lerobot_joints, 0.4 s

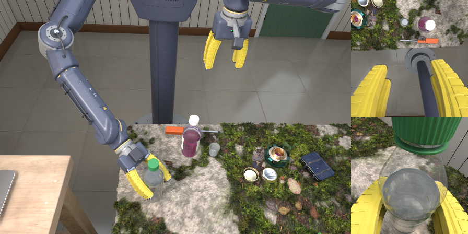R joints 77 14 -113 61 -120 -4 -148, 816 54 889, 56 70 -44, 78 -62 1, 59. L joints 101 44 -84 109 -121 126 -148, 535 222 1180, -1 0 -100, 17 -99 0, 71. Camera 1169 92 1651, -65 0 -76, -6 100 5
{"right_j1.pos": 76.8, "right_j2.pos": 14.2, "right_j3.pos": -113.3, "right_j4.pos": 61.1, "right_j5.pos": -120.5, "right_j6.pos": -4.4, "right_j7.pos": -147.7, "right_grip.pos": 54, "left_j1.pos": 101.5, "left_j2.pos": 43.5, "left_j3.pos": -83.5, "left_j4.pos": 108.8, "left_j5.pos": -121.1, "left_j6.pos": 125.8, "left_j7.pos": -147.7, "left_grip.pos": 64}

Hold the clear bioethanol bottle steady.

{"right_j1.pos": 77.1, "right_j2.pos": 15.0, "right_j3.pos": -110.1, "right_j4.pos": 63.8, "right_j5.pos": -121.8, "right_j6.pos": -0.5, "right_j7.pos": -149.9, "right_grip.pos": 45, "left_j1.pos": 98.2, "left_j2.pos": 32.9, "left_j3.pos": -84.7, "left_j4.pos": 92.1, "left_j5.pos": -125.2, "left_j6.pos": 123.3, "left_j7.pos": -145.6, "left_grip.pos": 55}
